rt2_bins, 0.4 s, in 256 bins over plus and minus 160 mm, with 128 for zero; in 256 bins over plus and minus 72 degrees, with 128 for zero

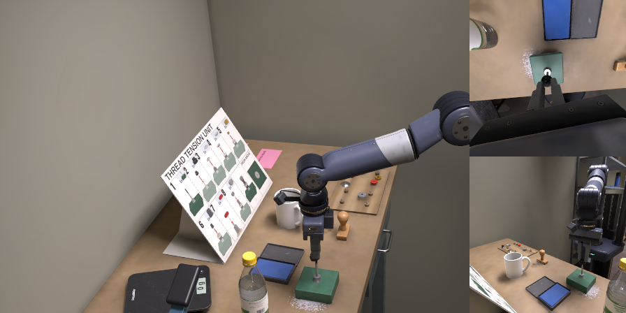R 538 255 125, 0 1 -100, 34 -94 -1, 15. Camera 19 1376 1103, 47 -73 -49, -87 -49 -10

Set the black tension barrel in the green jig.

0 128 128 126 128 128 128 223
